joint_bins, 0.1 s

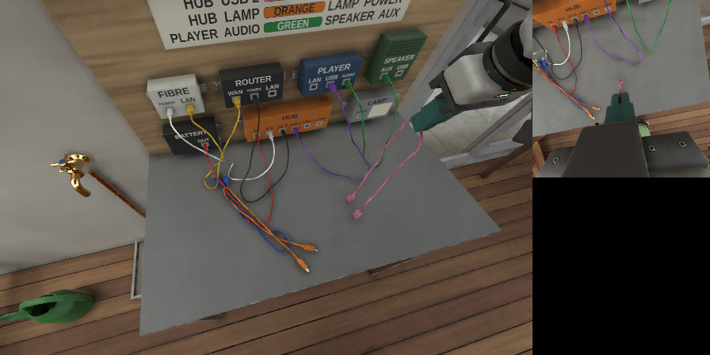R joints 81 72 -69 145 78 -107 58, 714 -146 351, 34 -1 -94, -5 -100 0, 3. Torso joints 494. Base. Head -14 57. Camera 510 178 602, 53 -13 -84, -24 -97 0

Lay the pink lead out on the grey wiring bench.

138 134 114 121 125 142 116 0 128 128 128 128 128 128
